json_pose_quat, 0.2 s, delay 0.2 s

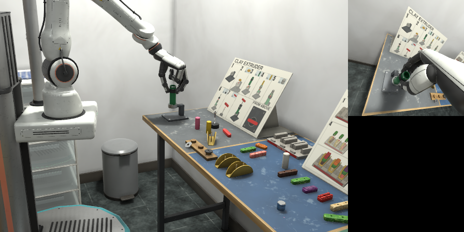R 533 160 144, -1 0 -100, 99 -11 -1, 25, tips 22 44 176, 35 92 178, 9 87 177, -14 60 80, -31 59 72. Base. Camera 278 -1434 549, 15 94 -32, 99 -16 1
{"arm": {"position": [0.533, 0.160, 0.144], "rotation": [0.003, -0.744, -0.668, 0.002], "gripper": 0.025, "thumb": [0.022, 0.044, 0.176], "index": [0.035, 0.092, 0.178], "middle": [0.009, 0.087, 0.177], "ring": [-0.014, 0.060, 0.080], "little": [-0.031, 0.059, 0.072]}, "base": [0.000, 0.000, 0.000]}

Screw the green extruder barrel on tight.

{"arm": {"position": [0.533, 0.161, 0.145], "rotation": [-0.004, -0.915, -0.404, 0.003], "gripper": 0.010, "thumb": [0.024, 0.066, 0.169], "index": [0.032, 0.079, 0.174], "middle": [0.008, 0.079, 0.173]}}
